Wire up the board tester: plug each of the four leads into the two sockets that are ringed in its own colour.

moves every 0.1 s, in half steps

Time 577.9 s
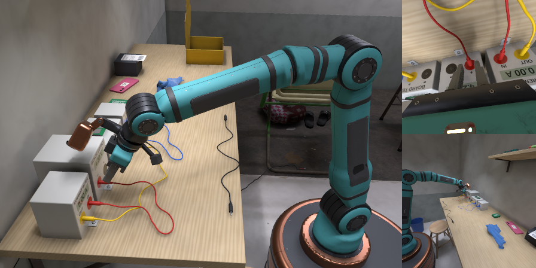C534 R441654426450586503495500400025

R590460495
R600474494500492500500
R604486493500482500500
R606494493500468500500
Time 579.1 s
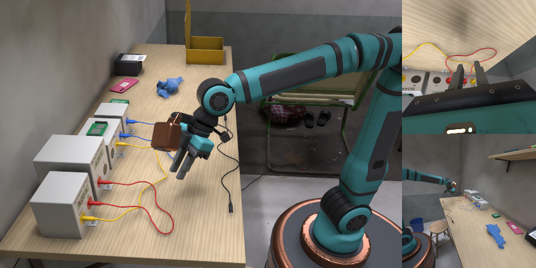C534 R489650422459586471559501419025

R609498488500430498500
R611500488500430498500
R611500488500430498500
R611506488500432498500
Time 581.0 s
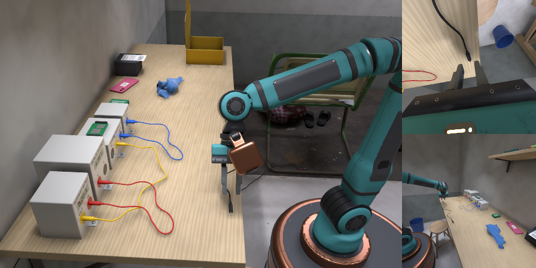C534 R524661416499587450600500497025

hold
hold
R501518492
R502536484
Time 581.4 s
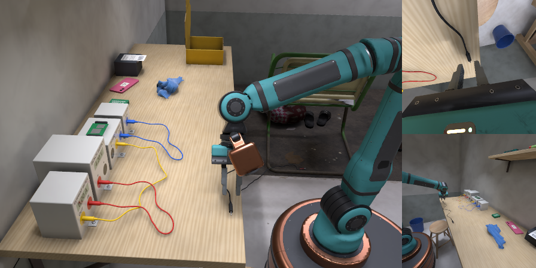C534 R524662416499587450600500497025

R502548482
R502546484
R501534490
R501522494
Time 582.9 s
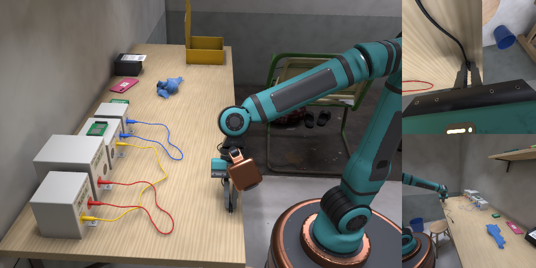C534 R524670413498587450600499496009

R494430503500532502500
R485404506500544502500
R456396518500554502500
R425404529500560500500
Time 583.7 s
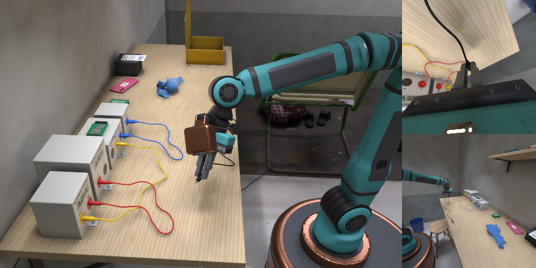C534 R500650421472587460581499441009

R360502554502566502500
R360502556500566502500
R360502558500566502500
R360502558500566502500
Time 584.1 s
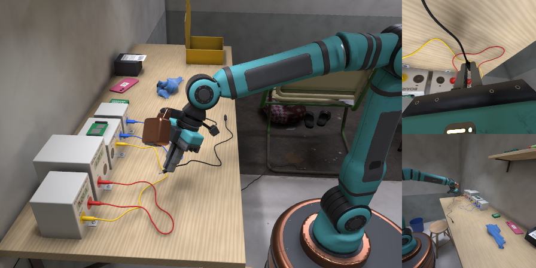C534 R478650429460587472555499417009

R360506556502566502500
R362514554502566502500
R373530548502564502500
R388544538502560502500
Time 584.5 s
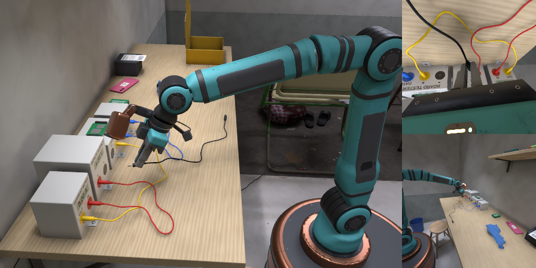C534 R456653437453588489522499403009

R411548527502554502500
R432544517502546502500
R453528510500532502500
R468514506500520502500
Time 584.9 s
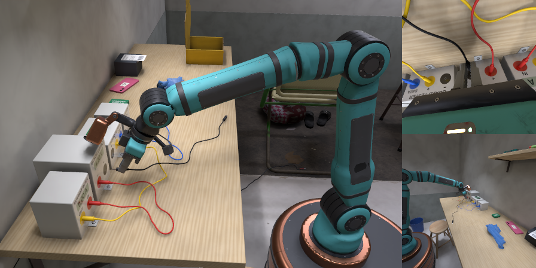C534 R445660439451587501498500400009

R482504504500510502500
R490498503
hold
R498496500500502500500
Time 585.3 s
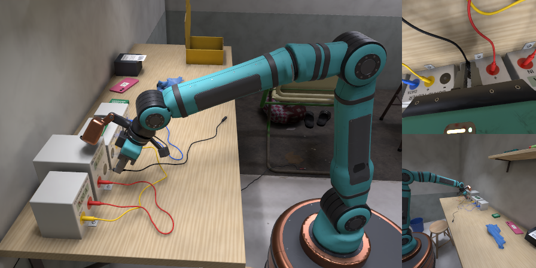C534 R443660440451587502495500400009

hold
hold
hold
R502498502
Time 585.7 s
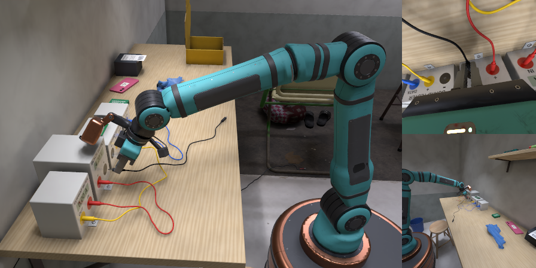C534 R443660439451587503495500400009

hold
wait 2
R498496502
R494496501
R492496501
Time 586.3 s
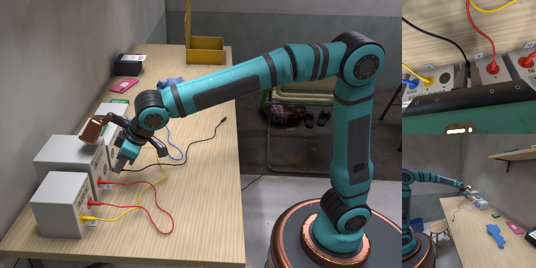C534 R442660440451587503495500400009

R490498501
R486498504
R480498504
R470498504
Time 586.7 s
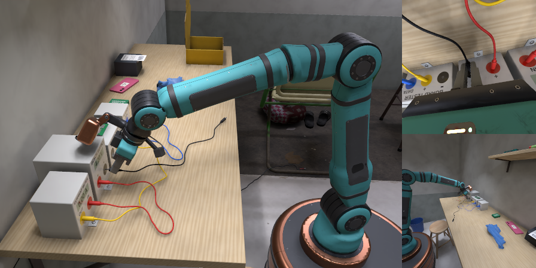C534 R440661440451587502495500400009

R460500505
R466500504
hold
R490500501
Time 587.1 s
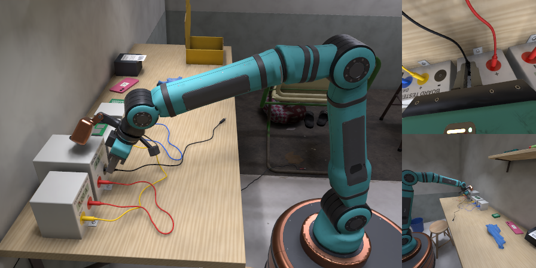C534 R437660440453588502495500400009

R496498502
R498498502
hold
R498498502
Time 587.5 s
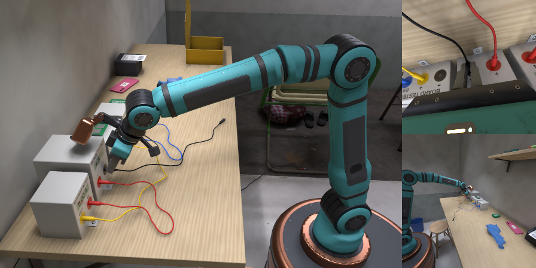C534 R437660440452588502495500400009

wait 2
R500498502
R502498502
hold
R502498502500500502516
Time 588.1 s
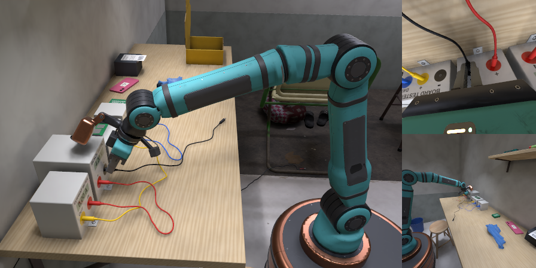C534 R437660440451587502495500400009

hold
hold
hold
hold
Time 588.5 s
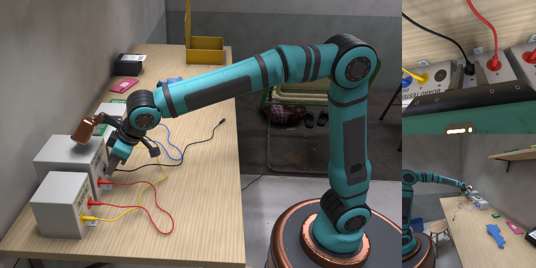C534 R437661440451587503495500400025

hold
R514480500
R526462499500502500500
R546432498500508500500
R562410498500516500500
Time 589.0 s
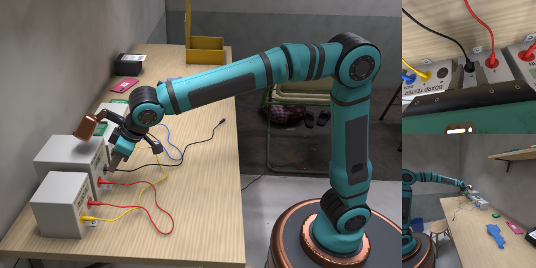C534 R440657440451587503494500400025

R579390502500526500500
R590382511500536500500
R602390530500542500500
R613408552500548500500
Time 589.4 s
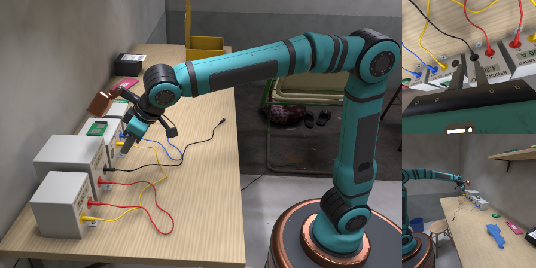C534 R453639441452587511477500403025

R619440578500550500500
R621466598500550500500
R619486610502550500500
R617496616502550500500
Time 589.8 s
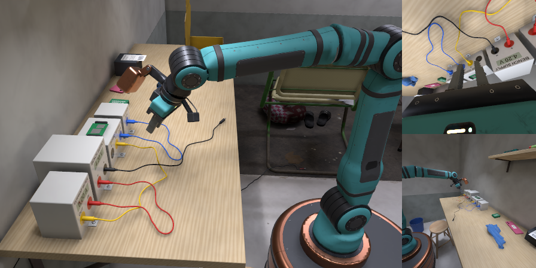C534 R471632454456587523452499412025

R618500618502552500500
R618502618500552498500
R618502618500552498500
R618502618502550498500
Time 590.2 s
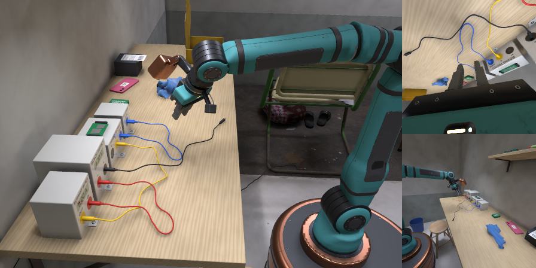C534 R488632473464587534430499429025

R618500618502550500500
R619500616502550500500
R619500616502552500500
R619502616502552498500
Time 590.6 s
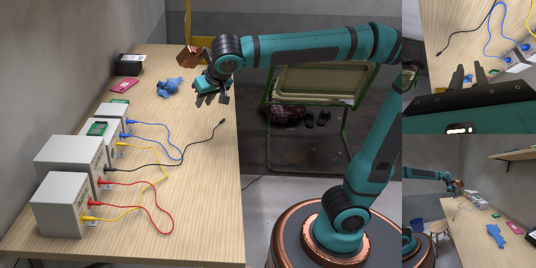C534 R506632492475587543413499450025

R617504616502552498500
R613510615502550498500
R594536611502550498500
R569564604502550498500
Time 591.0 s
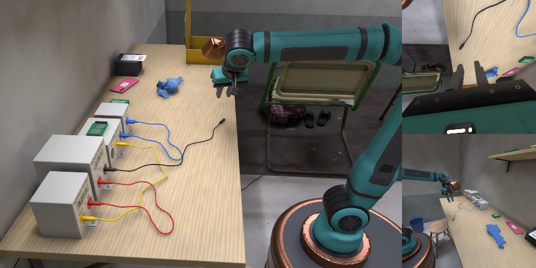C534 R524634510488587548403499476025

R532588581502548498500
R501596554502546500500
R484584530502538500500
R482564516502530500500
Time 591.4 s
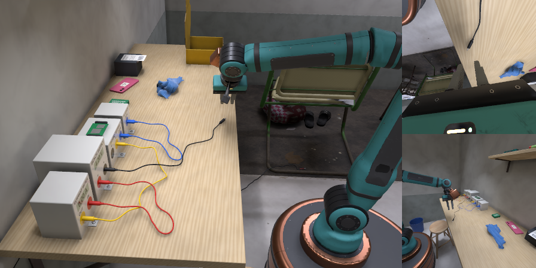C534 R526648521501587550400500502025

R489540507500518500500
R494522503500510500500
hold
hold
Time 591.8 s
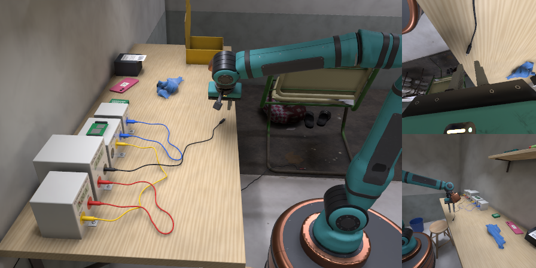C534 R524653522505587550400500510025

R500500500
hold
hold
R495510511500508500500
R490522519500518500500
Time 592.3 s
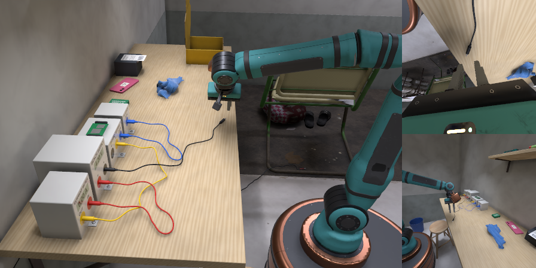C534 R524654522505587550401500511025

R491540525500534500500
R495552523500546500500
R502558516500554500500
R507558509500556500500
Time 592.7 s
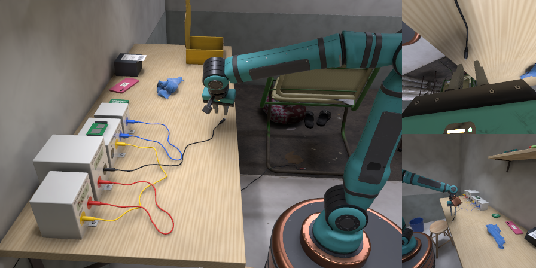C534 R523661526516587547405500531025

R509552505500548500500
R508544503500538500500
R506532501500524500500
R504520501500514498500
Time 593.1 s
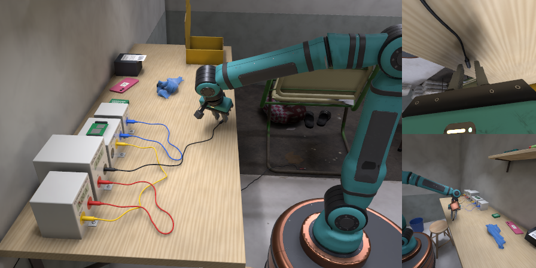C534 R524669527526587543415500553025

R502510500
R502504500500502500475
hold
hold
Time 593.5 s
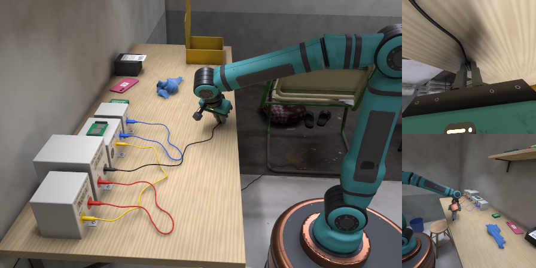C534 R524671527527587542416500555010

hold
hold
hold
R500482500500492500500
R500464500500484500500
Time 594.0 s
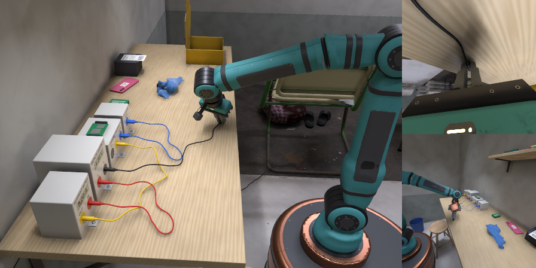C534 R524670527527587542415500553009

R496430497500468500500
R489406489500454500500
R462396468500438500500
R434402442500428500500
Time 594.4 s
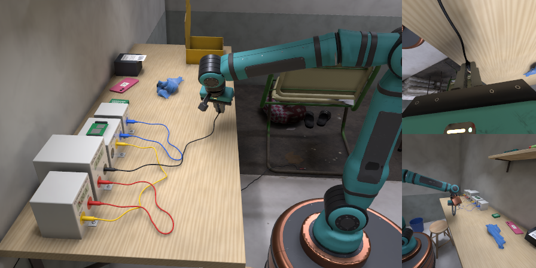C534 R521656524516587547405500530009

R407432415500424500500
R391462399500422502500
R381488390500420502500
R377498384498420502500
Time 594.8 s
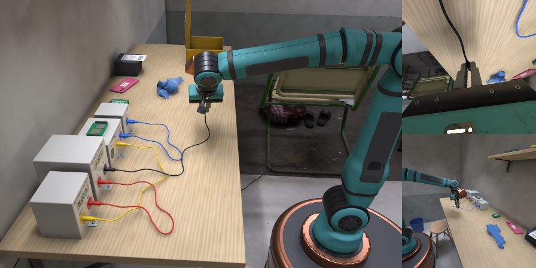C534 R504650509495586550401501488009

R377502382498420502500
R377504382498420502500
R377504382498418502500
R376504380498418502500
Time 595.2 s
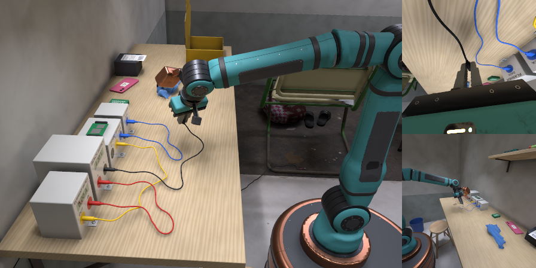C534 R485650490474587543415501447009

R376504380498418502500
R378504380498420502500
R378506382498420502500
R379512386498420502500
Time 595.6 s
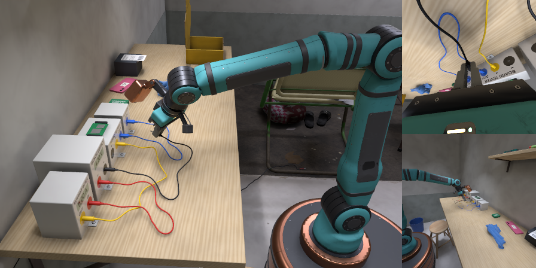C534 R466651471459587528446501416009

R385528405498422500500
R397544430498428500500
R416550460496438500500
R433544482496450502500
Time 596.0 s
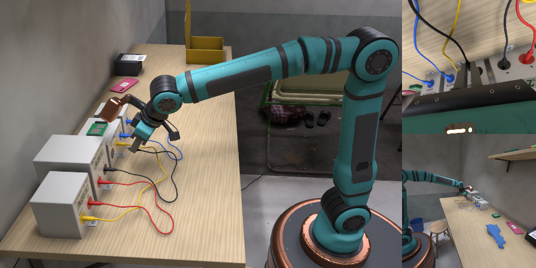C534 R450658459452587510482501402009

R453528496498466502500
R468516502498478502500
R480504502
hold
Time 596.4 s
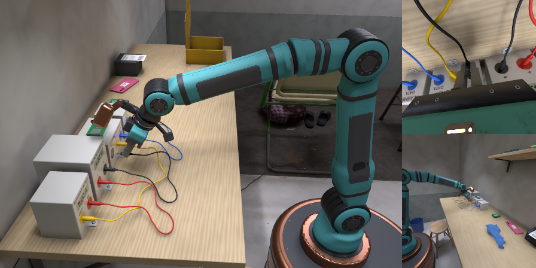C534 R444660459450587503494500400009

hold
R498498502
hold
hold
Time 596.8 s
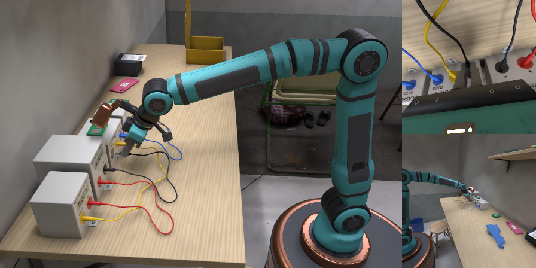C534 R443661459450587503494500400009

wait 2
R498496500
R494496501
R492498501
R490498501
